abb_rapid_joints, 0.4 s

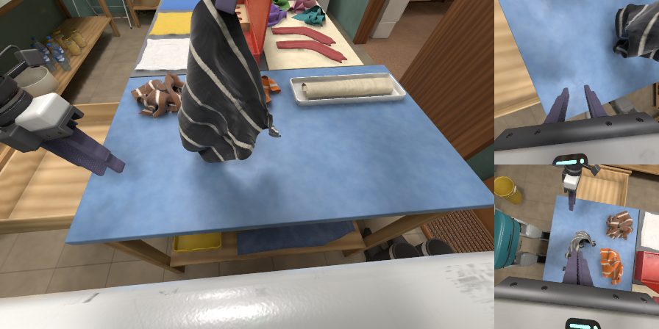R joints 114 17 -71 72 115 -103 -24, 456 -8 1159, 0 33 -95, 100 1 1, 2. L joints 94 71 -91 114 104 -81 36, 404 268 889, 1 -28 -96, -10 -96 27, 39. Torso joints 295. Base. Head -5 56. Camera 141 -6 1252, 56 -5 -83, -9 -100 0
T_ROB_R: MoveAbsJ [113.5,16.9,-70.9,72.1,114.5,-103.1,-23.8], vmax, fine, tool0;
T_ROB_R: g_MoveTo 1.8;
T_ROB_L: MoveAbsJ [93.7,71.3,-90.8,113.9,103.8,-80.9,36.0], vmax, fine, tool0;
T_ROB_L: g_MoveTo 39.1;
Set_torso [295.1];
Set_base [0.0,0.0,0.0];
Set_head [-5.0,56.0];

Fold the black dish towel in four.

T_ROB_R: MoveAbsJ [114.4,18.9,-70.0,72.9,117.3,-101.1,-23.6], vmax, fine, tool0;
T_ROB_R: g_MoveTo 0.7;
T_ROB_L: MoveAbsJ [92.1,72.8,-89.3,113.0,105.9,-79.7,20.0], vmax, fine, tool0;
